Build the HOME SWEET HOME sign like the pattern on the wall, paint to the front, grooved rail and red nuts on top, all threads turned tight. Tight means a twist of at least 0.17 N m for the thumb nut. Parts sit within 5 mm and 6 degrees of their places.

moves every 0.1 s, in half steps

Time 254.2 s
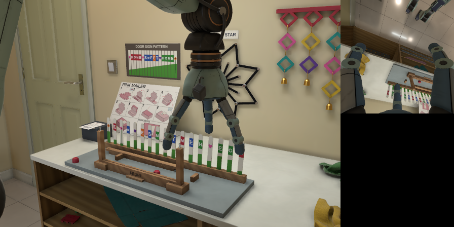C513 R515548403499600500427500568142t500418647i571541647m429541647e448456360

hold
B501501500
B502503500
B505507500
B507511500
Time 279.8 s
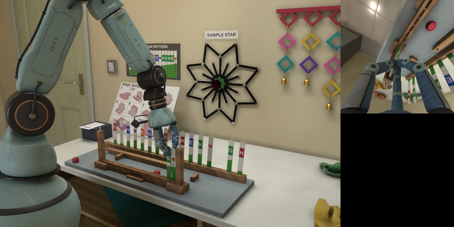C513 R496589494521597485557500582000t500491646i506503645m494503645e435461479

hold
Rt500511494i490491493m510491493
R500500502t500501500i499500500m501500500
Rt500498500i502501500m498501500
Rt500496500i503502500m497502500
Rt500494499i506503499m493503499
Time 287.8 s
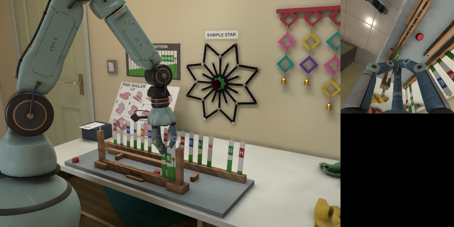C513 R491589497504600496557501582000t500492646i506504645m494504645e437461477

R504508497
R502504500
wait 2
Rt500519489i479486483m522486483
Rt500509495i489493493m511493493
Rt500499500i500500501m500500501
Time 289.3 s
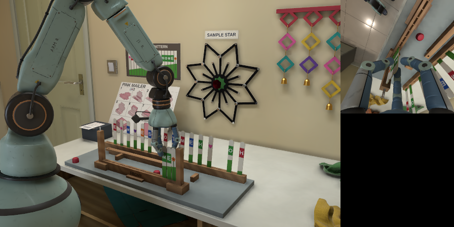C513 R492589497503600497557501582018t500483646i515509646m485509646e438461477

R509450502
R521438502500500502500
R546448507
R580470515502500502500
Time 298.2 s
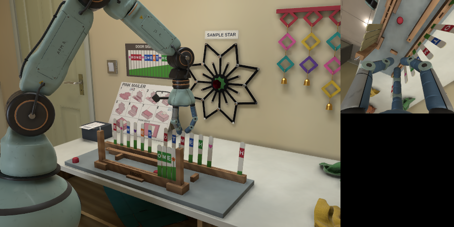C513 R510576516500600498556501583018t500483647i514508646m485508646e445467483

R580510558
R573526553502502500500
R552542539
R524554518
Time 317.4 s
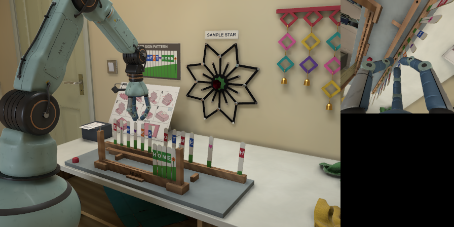C513 R463576563500600498557501582017t500483647i515508647m486508646e429466498

R470528587502500502500
R482546554
R492556522
R498550502
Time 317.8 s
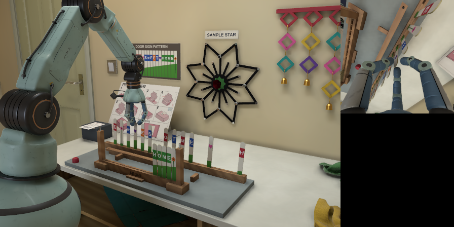C513 R459585573500600499557501582017t500483647i515508647m486508646e430473509

R502534498
R502516500
hold
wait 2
R500502498t500505500i496498500m504498500
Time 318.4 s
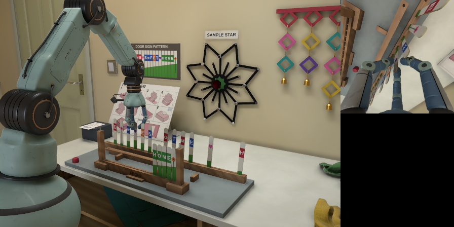C513 R459589573500600499557501582017t500483647i515508647m486508646e431474510

hold
Rt500505500i496498500
Rt500505500i495497500m504498500
Rt500505500m504498500
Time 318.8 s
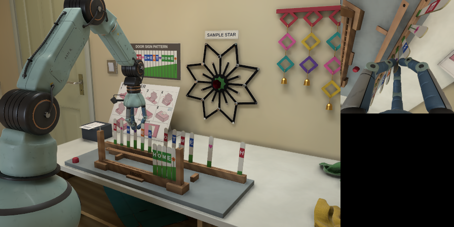C513 R459589573500600499557501582006t500490647i510506647m490506646e431474510

R500498500t500505500i495497500
R502492500t500502499i498499499m501499499
R502484500t500509494i488493492m510493493
R502470500t500517489i479487484m520488485
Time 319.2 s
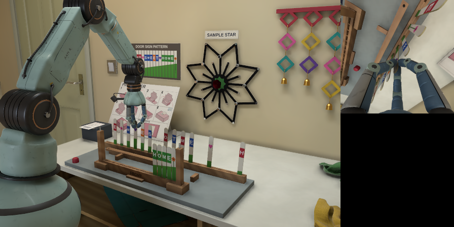C513 R459587572500600499557501582002t500491646i507505646m492505646e431474509

R501458496t500521486i475484479m525485480
R506452480i478485481m522486482
R510454459i479485482m521486483
R522468435
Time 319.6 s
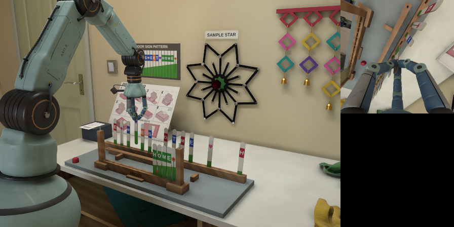C513 R461577566500600500557500582000t500492646i505505645m494504645e429469503

R533486416498502498500m521486484
R537498409
R537500407498500498500
R537502407497500496500
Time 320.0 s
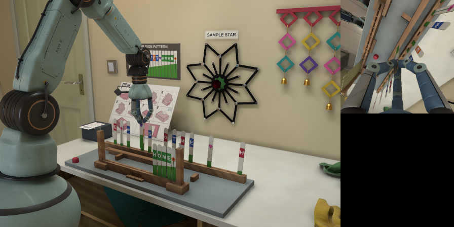C513 R469576547501600499557500582000t500492646i505505645m494504645e429463492

R537502409497500496500
R537502409
R537504409495500497500
R533506408i480484483m520486484
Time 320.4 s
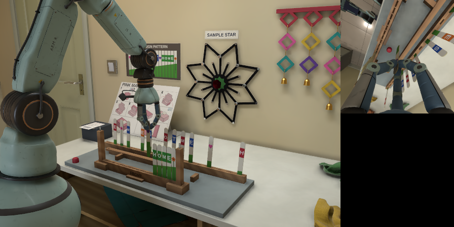C513 R477577527503600497557501582000t500492646i505505645m494504645e428459483

R528506411
R518506423497500496500
R508508435
R499510451
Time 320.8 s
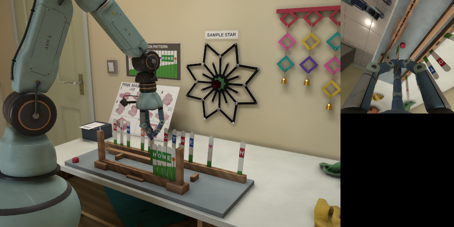C513 R480579511504600497557500582000t500492646i506504645m494504645e427457477

R493510465498500498500
R492506481
R495502493i480483483m520485484
hold
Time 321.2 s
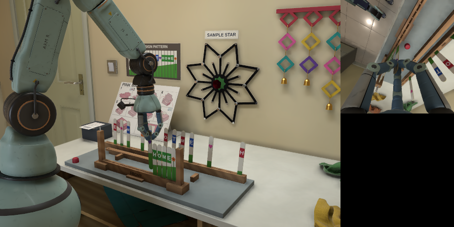C513 R479580507505600496557501582000t500492646i506504645m494504645e425457476

R500500500
hold
hold
R500502498498500500500
R497506496498498500500
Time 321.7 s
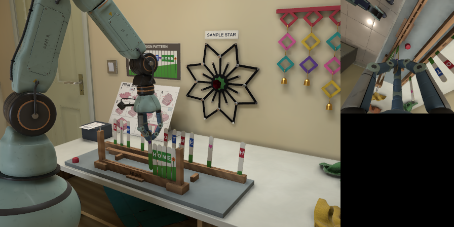C513 R479580507505600495557501582000t500492646i506504645m494504645e425457476

R497510496496496501500
R497510496i481483483m519485484
R500510498
R500512500
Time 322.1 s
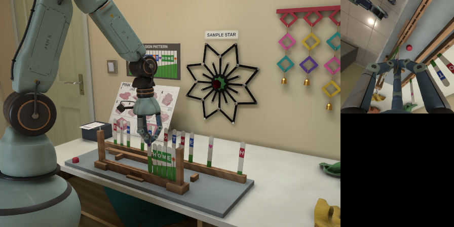C513 R479583506504600494556503583000t500492646i506504645m494504645e427457477

R500512500
R500510500
R500510500
R500512500502500500500
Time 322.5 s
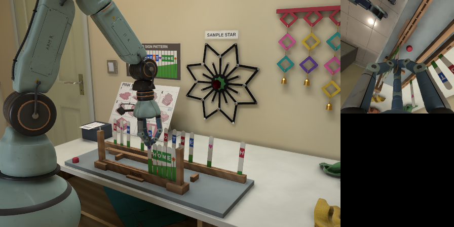C513 R479585506505600494556503583000t500492646i506504645m494504645e428458478

R500512498
R497510496502500500500
R497510496i482482483m518485484
R502510498502500500500
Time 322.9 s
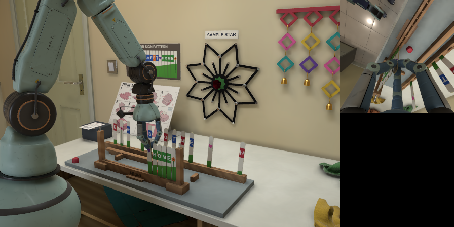C513 R478588506505600495556501583000t500492646i506504645m494504645e429458478

R504512497502500502500
R504512497503500504500
R504510497503500504500
hold
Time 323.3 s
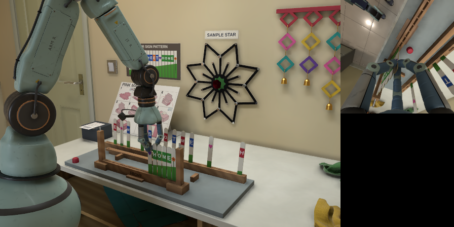C513 R479590506503600497556501583000t500492646i506504645m494504645e432459479

hold
R500500500
Rt500521487i483482484m517485485
Rt500517490i484488488m515488489
Rt500507496i494494496m506495496
Rt500499500i501500500m499500500
Rt500497500i503501500m498501500
